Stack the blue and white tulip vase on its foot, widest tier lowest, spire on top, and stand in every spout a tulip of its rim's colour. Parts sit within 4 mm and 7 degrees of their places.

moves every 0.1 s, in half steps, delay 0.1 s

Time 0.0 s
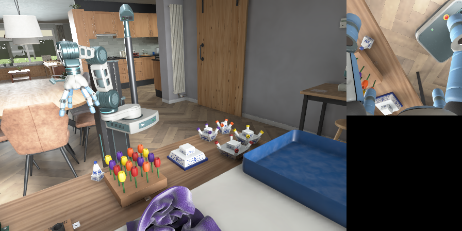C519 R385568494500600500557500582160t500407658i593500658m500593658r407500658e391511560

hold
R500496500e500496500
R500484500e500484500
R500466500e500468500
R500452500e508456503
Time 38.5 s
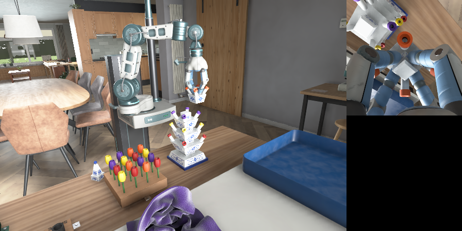C519 R522555503501600500585499552022t500481657i521500657m500521657r480500657e452489520

R431498416498492501500
R444514432499492503500
R465530460
R486532482
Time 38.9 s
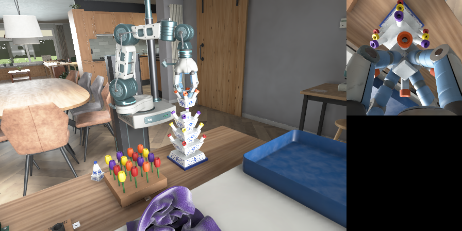C519 R511557490500600500582500557022t500481657i521500657m500521657r480500657e446488520

R497518495
hold
hold
hold
hold
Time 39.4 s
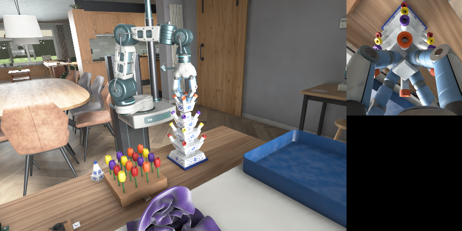C519 R510560489500600500582500557022t500481657i521500657m500521657r480500657e445488520

Rt500515493
R501498502
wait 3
R500506500499500498500
R499514498
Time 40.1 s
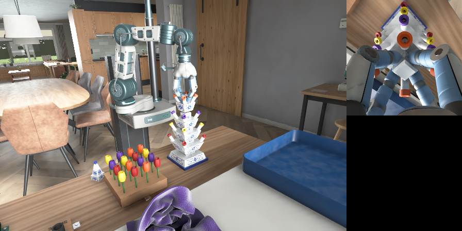C519 R510560489500600500582500557022t500480657i521500657m500521657r480500657e445488520

R499518498
R499518498
R500516500
R500514500
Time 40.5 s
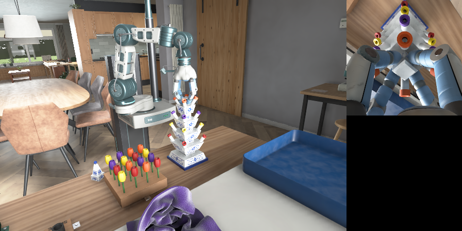C519 R510564489500600500582500557022t500480657i521500657m500521657r480500657e445489519

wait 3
R500500500t500511495i483500492m500482491r516500492
Rt500504498i494500497m500494497r506500497
Rt500499500i501500500m500501500r499500500
Rt500497500i503500500m500503500r497500500
Rt500495500i505500500m500505500r495500500
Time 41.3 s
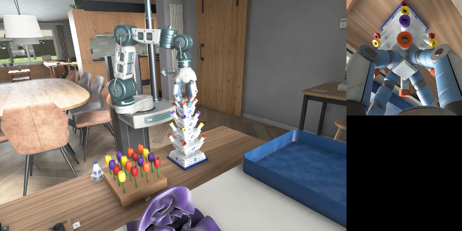C519 R510565489500600500582500557025t500479658i523500657m500523658r478500657e446489519

Rt500488500i511500500m500511500r489500500
Rt500490500i508500500m500508500r491500500
Rt500495500m500504500
Ri501500500r498500500
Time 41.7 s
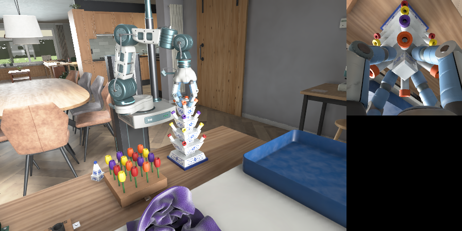C519 R510566489500600500582500557045t500468658i532500657m500532658r469500657e446489519

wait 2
R500498500
R500494500
R500472500
R493452499500502500500t500505500i495500500m500495500r504500500
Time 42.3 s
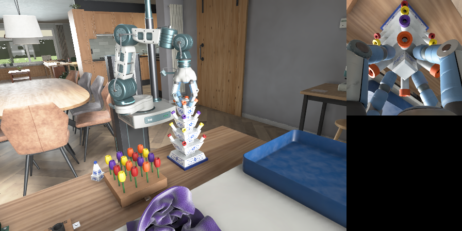C519 R510564489500600500582500557045t500468658i532500657m500532658r468500657e445488520

R464450492500510500500
R430460483501518502500t500501500i499500500m500499500r501500500
R402478477501524502500t500504498i494500498m500493497r506500498
R389496475500526500500t500501500i499500500m500499500r502500500
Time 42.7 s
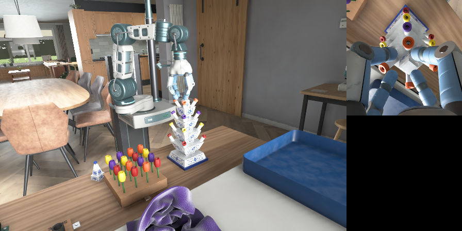C519 R501555486500600500587500549037t500472657i529500657m500528658r471500657e436487523

R387508474500528500500
R387516474500530500500t500499501
R389524473501530502500
R389530475501528502500
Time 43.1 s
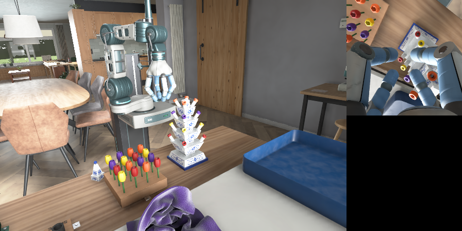C519 R477557481501600500595499530035t500473658i527500657m500527658r473500657e423486531

R391536474501528502500
R394542474500528500500
R397548475498528501500
R399552476498526501500
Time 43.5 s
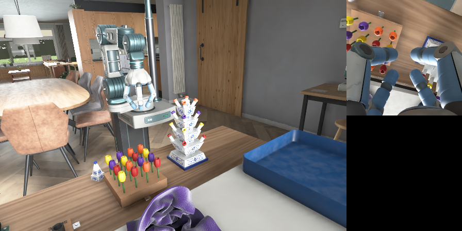C519 R455565476501600500599499510035t500473658i527500657m500527658r473500657e417486536

R402558477499526503500
R405564478499526503500
R407568479500524500500
R409572478500524500500e485508472
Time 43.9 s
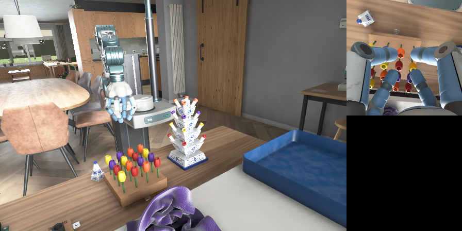C519 R435578471500600500600500492035t500473658i527500657m500527658r473500657e415487535

R412574479498524501500e482512462
R416576478498524501500e482514457
R419578479498522501500e481518451
R422578480499522503500
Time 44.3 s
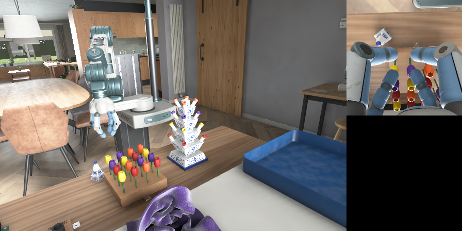C519 R416594467501600501597499475035t500473658i527500657m500527658r473500657e411490525

R435564484499518503500
R455548487498512501500
R476526492498506501500
hold
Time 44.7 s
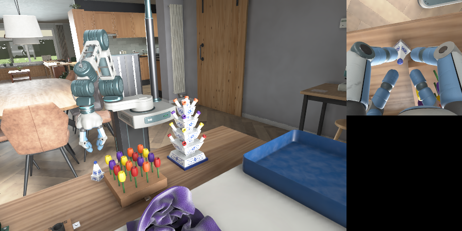C519 R404606464500600501593500464035t500473658i527500657m500527658r473500657e408494518

hold
hold
hold
hold
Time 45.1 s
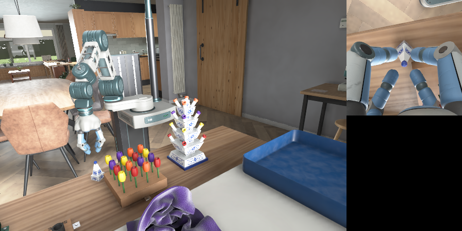C519 R404606464500600500593500464035t500473658i527500657m500527658r473500657e408493518

hold
R502500499
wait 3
R507512483
R515526467
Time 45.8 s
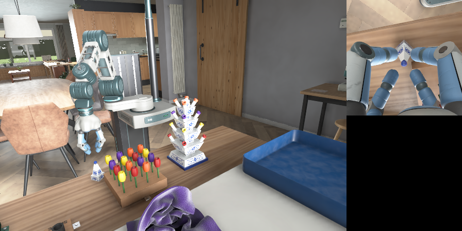C519 R404606463500600500593500464035t500473658i527500657m500527658r473500657e408493518

R517546464
R512562471
R506570486
R502568495t500505500i495500500m500495500r504500500
